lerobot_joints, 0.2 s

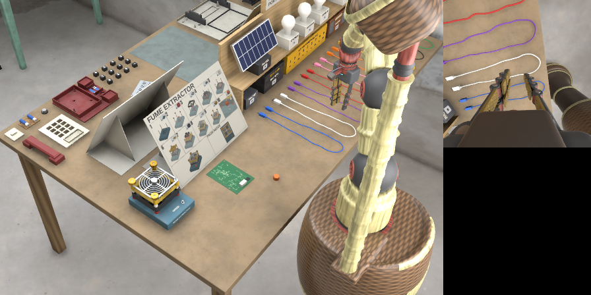R joints 56 28 32 78 0 42 46, 388 -520 924, 0 0 -100, -98 20 0, 33. Torso joints 274. Base. Camera -289 1073 2323, 44 -56 -70, -78 -62 0
{"j1.pos": 55.6, "j2.pos": 27.9, "j3.pos": 31.6, "j4.pos": 78.1, "j5.pos": 0.0, "j6.pos": 42.2, "j7.pos": 46.0, "grip.pos": 25, "t1.pos": 273.8, "forward.pos": 0.0, "left.pos": 0.0, "turn_left.pos": 0.0}

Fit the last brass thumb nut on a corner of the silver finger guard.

{"j1.pos": 55.6, "j2.pos": 27.8, "j3.pos": 31.6, "j4.pos": 78.2, "j5.pos": 0.0, "j6.pos": 42.2, "j7.pos": 46.0, "grip.pos": 25, "t1.pos": 273.8, "forward.pos": 1.0, "left.pos": -43.9, "turn_left.pos": 0.0}
